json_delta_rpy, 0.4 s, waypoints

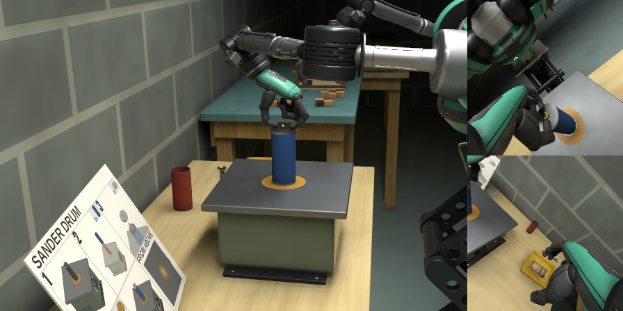R 407 -336 339, 0 -1 -100, 98 18 -1, 76, tips 15 1 125, 24 92 126, 6 92 125, -10 40 66, -22 39 59. L 452 4 287, -1 0 -100, 100 -5 -1, 13, tips 17 -27 107, 17 -66 108, 7 -44 69, -10 -41 62, -21 -39 57. Base. Camera 237 1272 633, 24 -92 -30, -97 -24 -4

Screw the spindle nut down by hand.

{"right": {"rotation": {"roll": -0.1, "pitch": 0.0, "yaw": 0.0}, "thumb": {"thumb_x": 0.1, "thumb_y": -0.6, "thumb_z": -0.1}, "index": {"index_x": 0.0, "index_y": 0.2, "index_z": 0.0}, "middle": {"middle_x": 0.0, "middle_y": 0.2, "middle_z": 0.0}, "ring": {"ring_x": -0.1, "ring_y": 0.2, "ring_z": -0.8}, "little": {"little_x": 0.6, "little_y": 0.0, "little_z": -0.8}}, "left": {"position": {"x": 2.9, "y": 0.6, "z": -0.6}, "rotation": {"roll": 0.2, "pitch": -0.4, "yaw": 37.7}, "thumb": {"thumb_x": 0.0, "thumb_y": -0.7, "thumb_z": -0.1}, "index": {"index_x": 0.0, "index_y": -0.1, "index_z": 0.2}, "middle": {"middle_x": 0.0, "middle_y": 0.0, "middle_z": 4.8}, "ring": {"ring_x": 0.0, "ring_y": 0.7, "ring_z": 4.3}, "little": {"little_x": 0.0, "little_y": 0.0, "little_z": 2.0}}}
